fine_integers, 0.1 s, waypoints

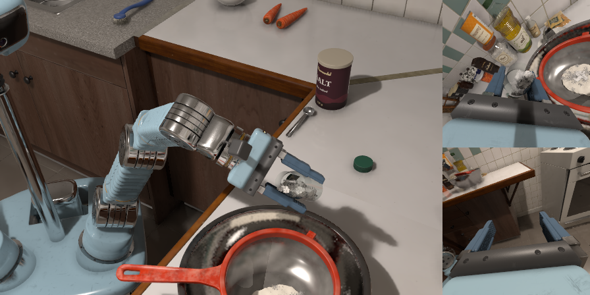R 337 -281 936, 73 64 -26, 64 -76 -10, 94. L 523 571 1098, 49 76 -43, 32 -61 -72, 46. Camera 1061 351 1681, -76 12 -64, 20 98 -5
33658,-28062,93559,-20609,-6620,-15271,9400,52253,57144,109791,-20995,-751,-7525,4562

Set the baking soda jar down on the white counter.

33654,-28029,93565,-20603,-6620,-15283,9400,44216,57789,108791,-21637,-5918,-8150,3600
